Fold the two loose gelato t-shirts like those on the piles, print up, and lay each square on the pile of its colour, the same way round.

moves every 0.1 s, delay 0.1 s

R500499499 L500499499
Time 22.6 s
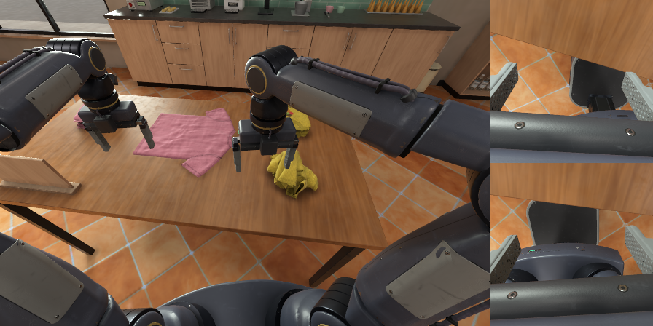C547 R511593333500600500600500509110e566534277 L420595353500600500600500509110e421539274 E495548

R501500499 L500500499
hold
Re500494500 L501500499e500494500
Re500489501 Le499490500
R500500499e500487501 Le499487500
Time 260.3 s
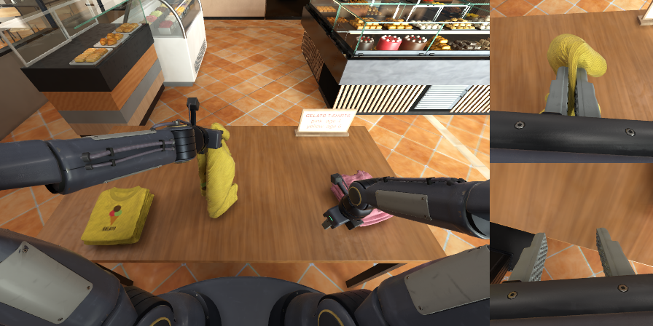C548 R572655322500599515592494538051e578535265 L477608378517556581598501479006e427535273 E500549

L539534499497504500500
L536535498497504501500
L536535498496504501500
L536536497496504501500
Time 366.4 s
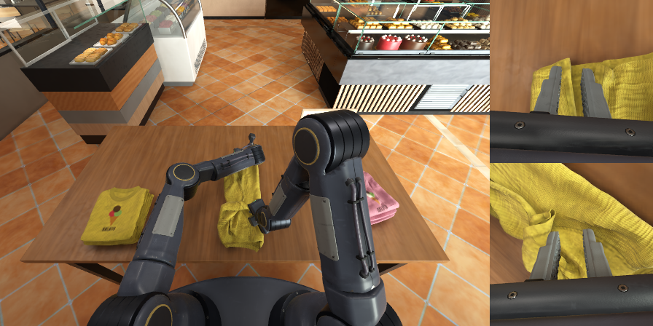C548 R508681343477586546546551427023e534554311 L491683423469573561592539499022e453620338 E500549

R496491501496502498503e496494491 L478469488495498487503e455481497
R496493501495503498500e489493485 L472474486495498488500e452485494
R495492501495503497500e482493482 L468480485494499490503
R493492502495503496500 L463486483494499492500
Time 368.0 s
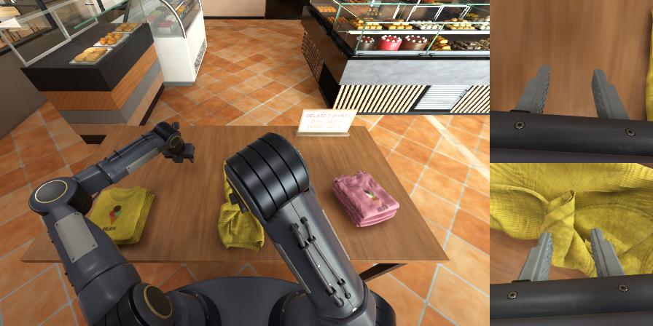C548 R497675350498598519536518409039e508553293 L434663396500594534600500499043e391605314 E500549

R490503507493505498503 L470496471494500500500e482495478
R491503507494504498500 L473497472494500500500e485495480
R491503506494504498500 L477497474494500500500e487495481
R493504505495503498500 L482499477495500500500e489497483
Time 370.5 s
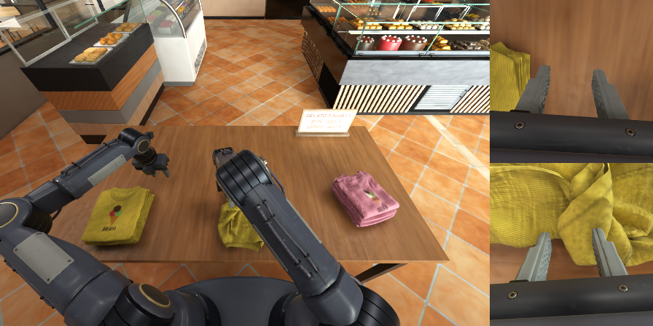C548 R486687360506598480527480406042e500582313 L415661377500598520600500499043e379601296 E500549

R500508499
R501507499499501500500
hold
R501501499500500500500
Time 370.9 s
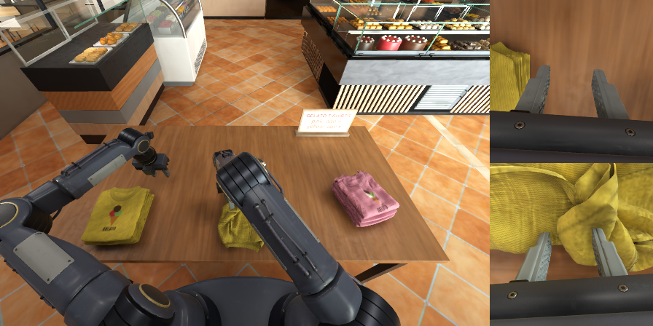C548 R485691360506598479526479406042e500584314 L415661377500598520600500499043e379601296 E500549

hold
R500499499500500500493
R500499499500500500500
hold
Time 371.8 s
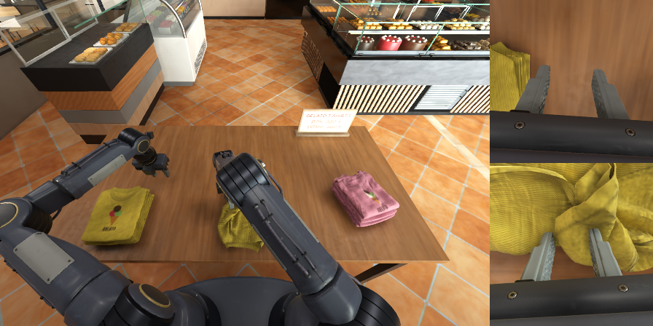C548 R485691360506598479526478406035e500584314 L415661377500598519600500499043e379601296 E500549

R501500500498500499493
R501500500497500499500
R501500500497500499494
R501500500497500499500
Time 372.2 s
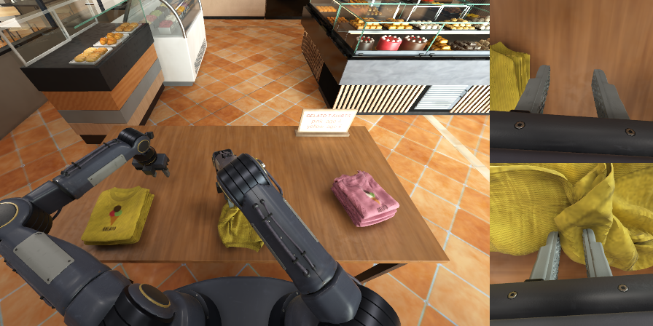C548 R485691361507597477526476407023e500586315 L415661377500598520600500499043e379601296 E500549

R500499500497500500493
R501499500498500500500
R501499501498500499497
R501499501497500499500
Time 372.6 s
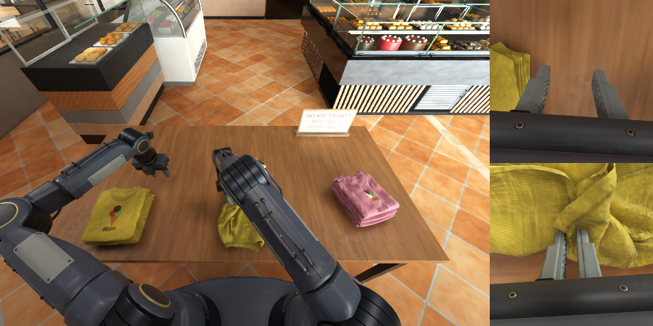C548 R485691361507596473526472408011e501588317 L415662377500598519600500499043e379601296 E500549

R500499501497500499495
R500498501
R500498501
hold
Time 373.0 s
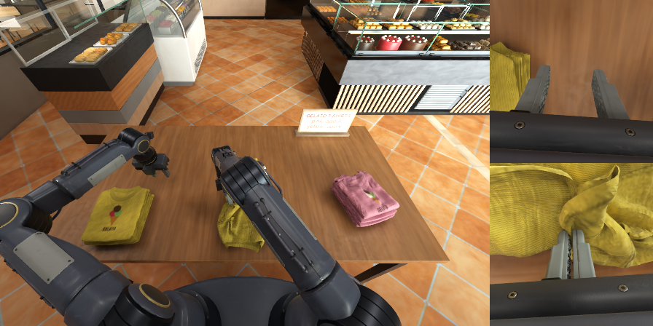C548 R485691362509595469526468409003e501592318 L415662377500598519600500499043e379601296 E500549

R501499500
hold
hold
hold
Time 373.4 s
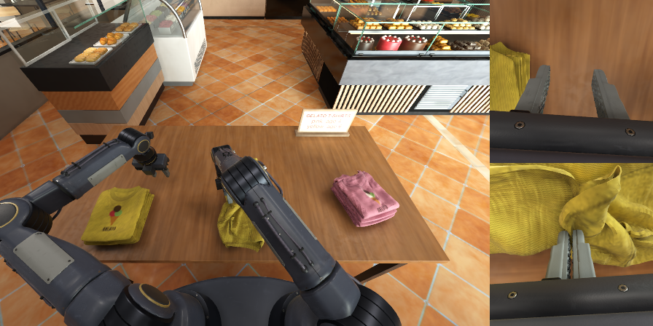C548 R485691363509595469525468409003e501592318 L415661377500598519600500499043e379601296 E500549

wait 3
R500496498501498500500
R499493498503496501500
R497488497505494501500
R495484497507492501500
R494483496508491501500
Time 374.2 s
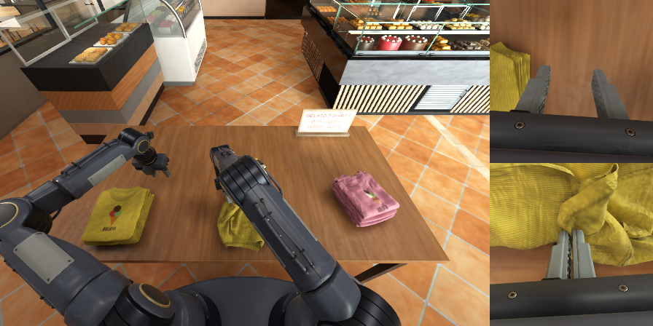C548 R484688362510596473530472409003e500588316 L415662377500598519600500499043e379601296 E500549

R493483495509490501500
R492484494509490501500
R491484494509489501500
R491485494508488502500
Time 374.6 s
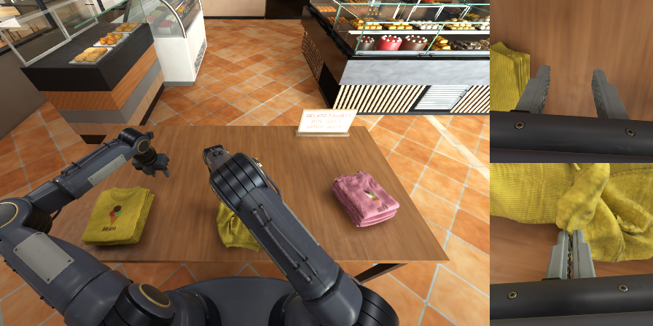C548 R481682360511599487543483411003e497578308 L415661377500598519600500499043e379601296 E500549

R489485493507488503500
R488486492507489503500
R488487491507489503500
R488488490507489503500
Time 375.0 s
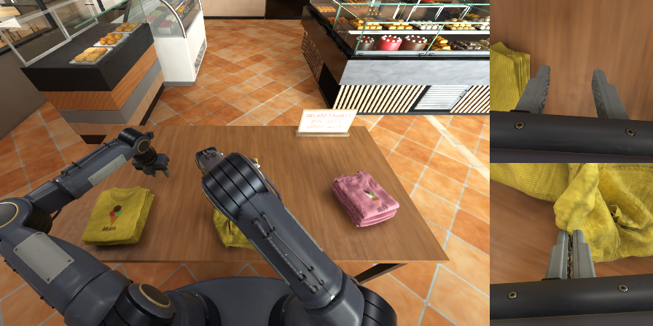C548 R476676358509600499557494418003e496570301 L415661377500598519600500499043e379601297 E500549

R489490491506491503500
R491493493505493502500
R494494495504494501500
hold
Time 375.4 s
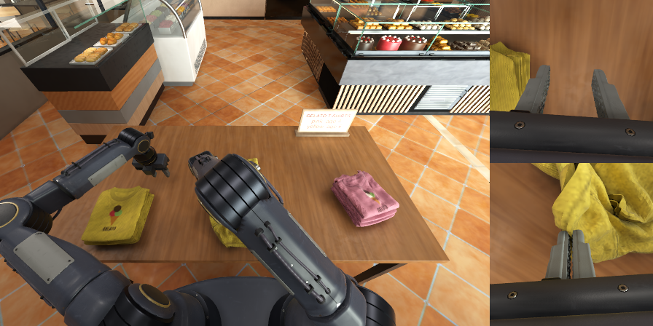C548 R471672355505599509568503427003e496565294 L415661377500598519600500499043e379601297 E500549

R500498498
hold
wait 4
R499499498501498501500
R496500496501496502500
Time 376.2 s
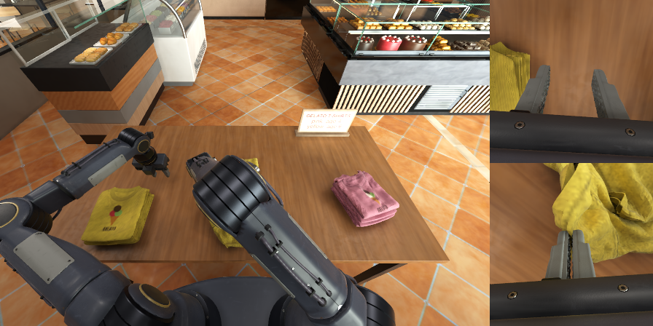C548 R470671354504599511570505429003e496564293 L415662377500598519600500499043e379601297 E500549

R492500493502493503500
R489500491503491503500
R488501489503489503500
R486502489504488504500
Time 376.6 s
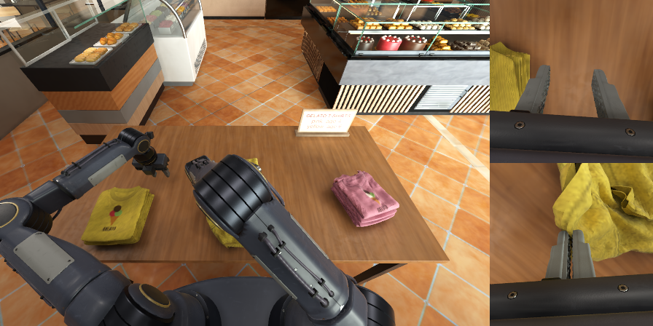C548 R467672352500599514576509435003e496562291 L415661377500598519600500499043e379601297 E500549

R485502489504488504500
R484502490504488504500
R484504491503488504500
R483505491503488504500
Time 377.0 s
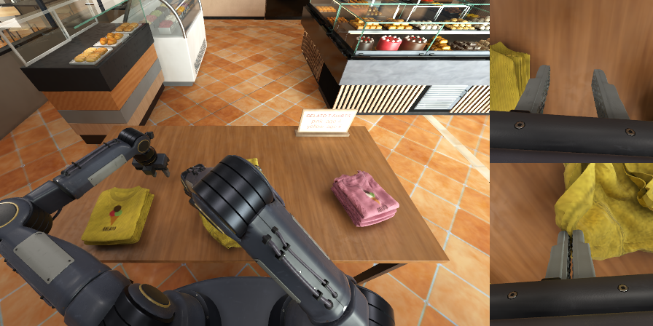C548 R461673348492598518585516450003e497561290 L415661377500598519600500499043e379601297 E500549

R482507491502488504500
R482509491502488504500
R482512492501488505500
R482515492501488505500
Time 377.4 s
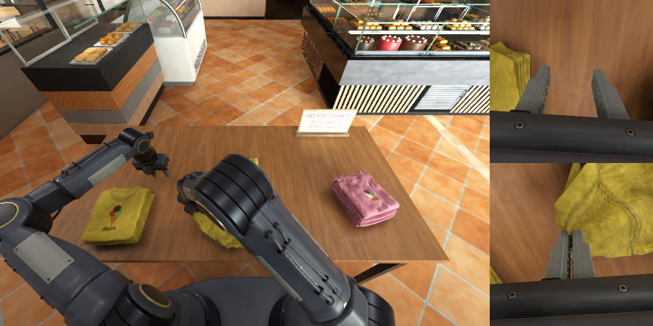C548 R452677344482597519592523468003e497563293 L415661377500598520600500499043e379601297 E500549

R482517493501488504500
R484515494501490503500
R488512495501492503500
R492508496501494502500
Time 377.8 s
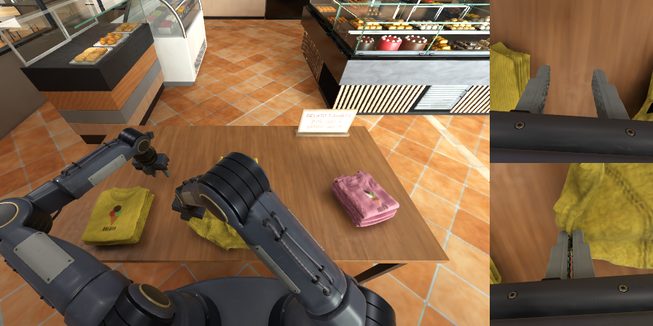C548 R445683342475595517594528481003e496567297 L415662377500598519600500499043e379601297 E500549

hold
R499500498
R501499499
hold
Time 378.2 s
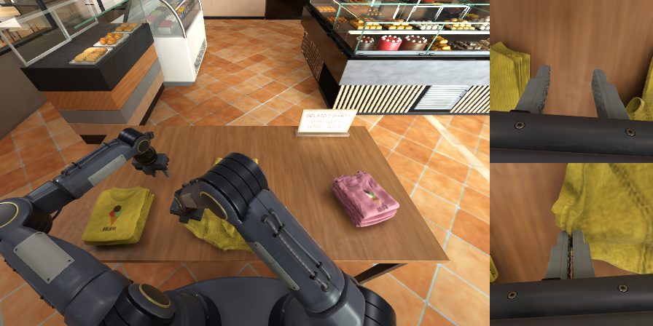C548 R443685341473595516595529486003e496568298 L415661377500598520600500499043e379601297 E500549

hold
hold
hold
hold
R502499499
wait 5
L506500506501500500500
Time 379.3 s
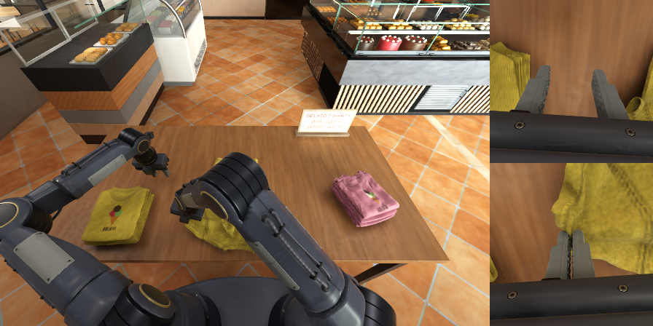C548 R443685341473595516595529486003e496568299 L415661377500598519600500499043e379601297 E500549

L512502514503500500500
L520505524505500500500
L527507531507500500500e514512523
L533508536509499500500e518514527
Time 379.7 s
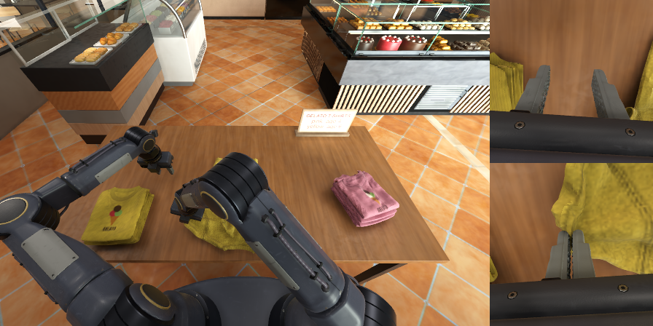C548 R443685341473595516595529486003e496568299 L420663383500597523600500499043e381602301 E500549

L535509536509500500500e521513528
L536510534509500500500e524513529
L538511534509500501500e526513528
L540513532508500502500e530513529
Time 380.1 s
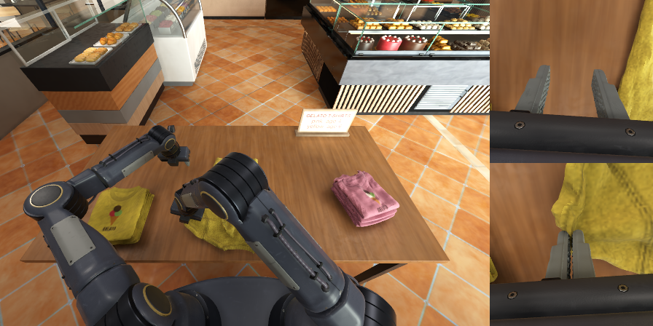C548 R443685341473595516595529486003e496568298 L433667398500594534600500500043e390607313 E500549

L540513531508500503500e533511528
Re498502499 L540514528507500504500e535512527
L540514526506501504500e537514526
L540514525506501504500e539511524
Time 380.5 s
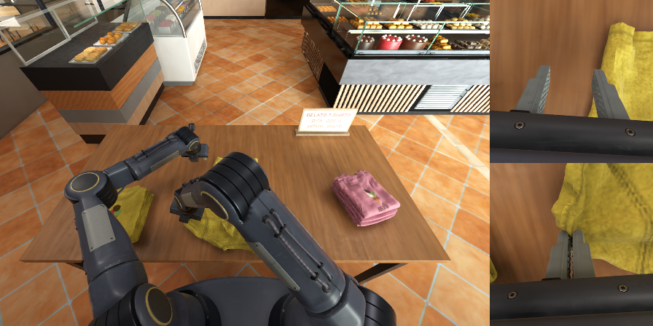C548 R443684341473595516595529486003e496568298 L449672411497590544600504500043e403611324 E500549

Re500502501 L536515521506500504500e537512519
L529511516505500503500
R500498499 L520506510504500502500
L510503504
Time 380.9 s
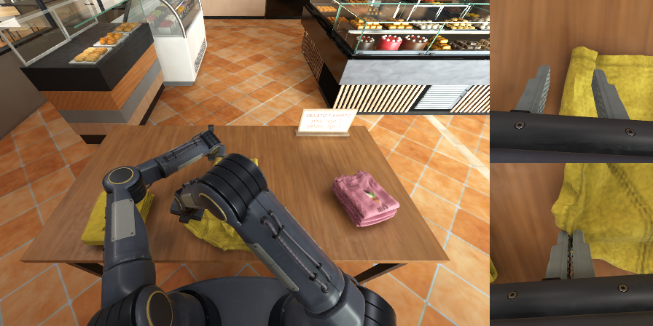C548 R443685341473595516595529486003e495568297 L464679420492586551600509500043e418616332 E500549

L505501501
hold
L501499499
hold
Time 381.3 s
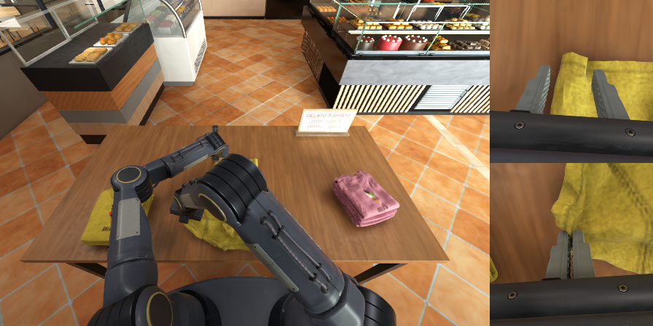C548 R443685341473595516595529486003e495568297 L467680422492585552600510500043e421617333 E500549

hold
L502503502500500501500
L503509506500500502500
L505515507500500503500
L504519507500500503500
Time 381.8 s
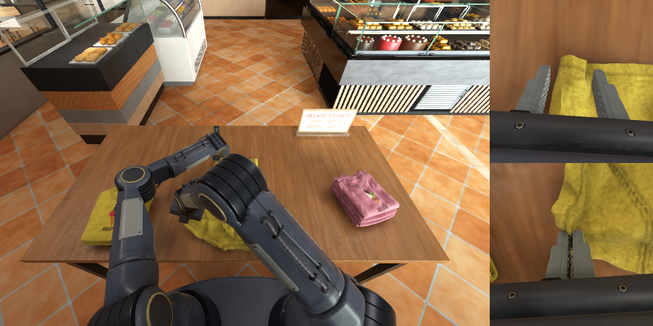C548 R443685341473595516595529486003e495568298 L467683424490585552599512500043e422618334 E500549

L503521505501500502500
L501522504e509517501
L500518502
L501514500501500500500
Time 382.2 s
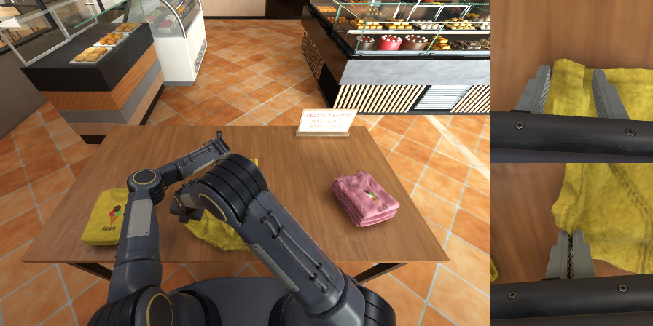C548 R443685341473595516595529486003e495568297 L468692426488584552599514500043e428623335 E500549

L501507499
L501502498501500500500
hold
L501500499500500500493
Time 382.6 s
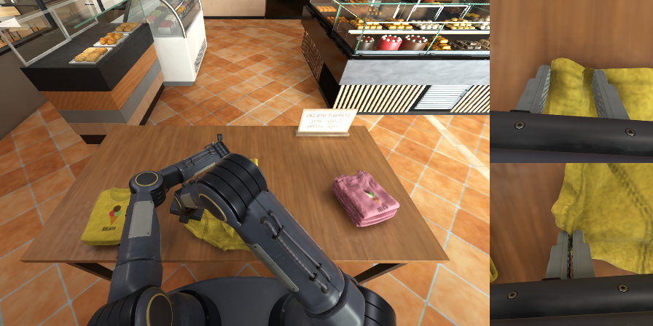C548 R443685341473595516595529486003e495568297 L468695426488584553599514500043e428625335 E500549

hold
L501499499
L500499499500501500504
hold
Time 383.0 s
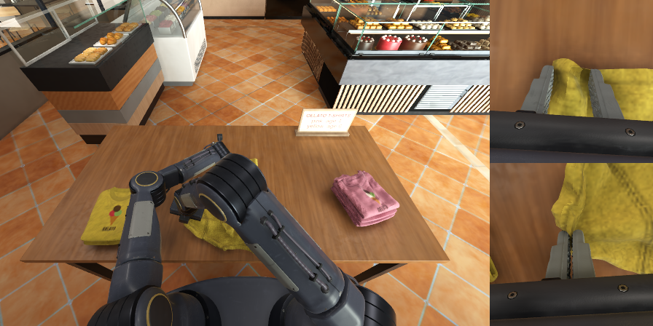C548 R443685341473595516595529486003e495568298 L468695426488584553599514500036e428625335 E500549

hold
L501499499500499501492
L503499499
L505499499500500502490
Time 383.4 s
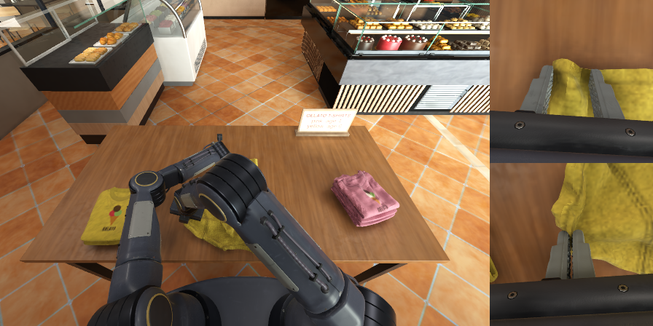C548 R443685341473595516595529486003e495568298 L468695426488584553599514500037e428625335 E500549

L505499499501501504490
L505499499501500505490
L505499499500500504500
L505499499500500504493
